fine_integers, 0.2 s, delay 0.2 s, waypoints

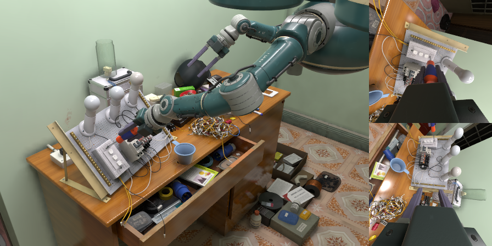R 439 96 431, 43 57 -69, 75 19 63, 42. L 410 467 329, 75 14 -64, 49 53 69, 25. Camera -317 1025 909, 56 -65 -51, -75 -66 0
43891,9623,43067,15527,23808,12045,4242,40980,46701,32912,10719,21087,6700,2525

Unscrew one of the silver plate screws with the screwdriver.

43952,9644,43098,15520,23804,12044,4242,41051,46601,32707,-785,22739,1945,0
